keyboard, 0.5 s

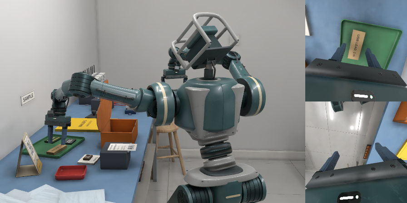R 113 377 1757, 0 100 0, -95 0 -31, 110. L -442 540 1444, -8 98 -20, -94 0 35, 60. Base. Camera 590, 0 24 97, 100 1 0

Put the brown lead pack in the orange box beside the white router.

L> f27
